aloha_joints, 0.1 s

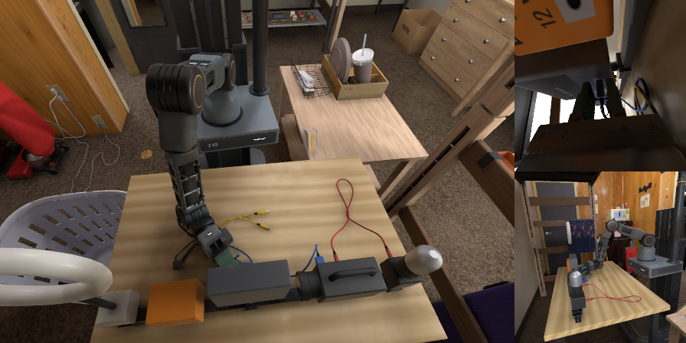R joints 17 59 105 -46 -79 -79, 622 -32 60, 88 47 0, 0 0 -100, 22. Torso joints 419. Base. Camera 785 2 667, -59 11 -80, 18 98 0
[0.295, 1.033, 1.832, -0.800, -1.380, -1.370, 0.23, 0.419, 0.000, 0.000, 0.000]

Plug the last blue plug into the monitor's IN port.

[0.318, 1.021, 1.852, -0.822, -1.390, -1.372, 0.23, 0.419, 0.000, 0.000, 0.000]
